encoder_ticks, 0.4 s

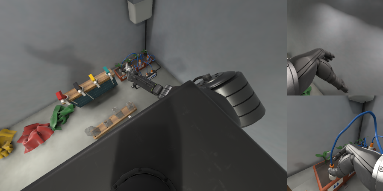R joints 20 11 -24 64 -31 -30 111, 644 -188 133, 60 39 -70, 65 -75 13, 15, tips 13 20 104, 13 58 105, 5 37 62, -8 34 55, -18 33 50. L joints 47 94 -6 143 61 -68 138, 434 282 710, 77 -56 -31, -60 -80 -3, 81, tips 13 10 103, 18 -89 104, 3 -89 105, -11 -90 102, -24 -88 86. Torso joints 915. Base. Head -34 66. Camera 102 -32 782, 34 -23 -91, -56 -83 0
2271,2179,1778,2780,1692,1712,3314,15,13,20,104,13,58,105,5,37,62,-8,34,55,-18,33,50,2583,3123,1982,3675,2742,1277,3623,81,13,10,103,18,-89,104,3,-89,105,-11,-90,102,-24,-88,86,915,0,0,2048,1661,2796

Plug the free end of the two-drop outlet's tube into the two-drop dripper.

2349,2247,1658,2806,1927,1574,3054,15,13,20,104,12,58,105,5,36,62,-9,34,55,-18,33,49,2583,3122,1983,3675,2742,1276,3623,81,13,10,103,18,-89,104,3,-89,105,-11,-90,102,-24,-88,86,915,0,0,2048,1661,2796
